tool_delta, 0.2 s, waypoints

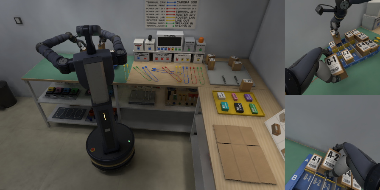R -514 893 2109, -25 97 6, 21 0 98, 73, tips 16 2 125, 23 90 126, 6 90 126, -10 43 56, -22 42 51. L -655 847 1874, 25 97 -6, -22 -1 -98, 73, tips 15 -3 124, 24 -91 125, 6 -91 126, -10 -43 56, -22 -41 51. Base. Camera 1091, -2 62 78, 100 3 0

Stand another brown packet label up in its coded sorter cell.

R495501520499500499485t501524500i499489500m500488499r500500500l501499501 L500500500500500500485t501475499i499512500m499511499r500500500l501501500 B500500500
